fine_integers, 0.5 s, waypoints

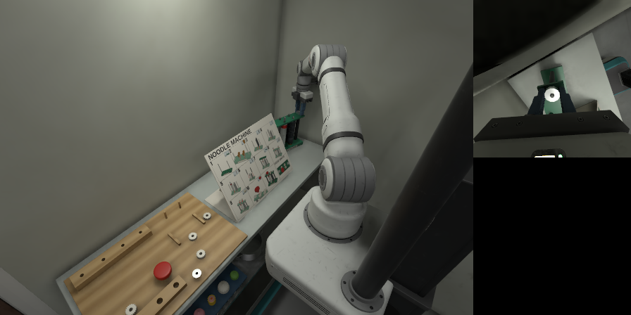R 487 -560 193, 0 0 -100, -92 40 0, 28. Base. Camera -39 514 793, 53 -58 -61, -75 -66 -3
48717,-56025,19286,17174,-26280,44,2829,0,0,0

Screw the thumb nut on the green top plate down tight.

48798,-56049,19247,12016,-29021,93,3952,2,0,0
